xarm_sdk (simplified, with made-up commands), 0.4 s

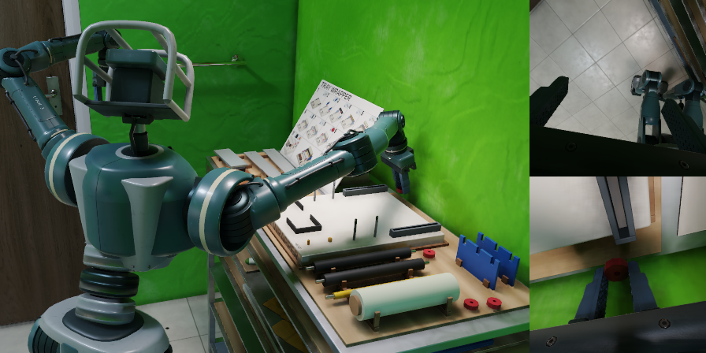R 653 -413 53, 24 -21 -95, 66 75 0, 25. L 357 412 218, 0 0 -100, 0 -100 0, 110. Base. Camera -768 -771 640, 80 46 -37, 51 -86 3
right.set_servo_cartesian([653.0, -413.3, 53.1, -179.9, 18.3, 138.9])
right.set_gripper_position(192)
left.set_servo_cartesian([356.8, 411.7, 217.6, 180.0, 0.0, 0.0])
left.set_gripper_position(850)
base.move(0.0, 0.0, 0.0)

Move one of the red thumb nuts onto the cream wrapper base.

right.set_servo_cartesian([590.1, -377.3, 101.6, -180.3, 18.3, 133.7])
right.set_gripper_position(122)
left.set_servo_cartesian([356.5, 411.9, 217.6, 180.0, 0.0, 0.0])
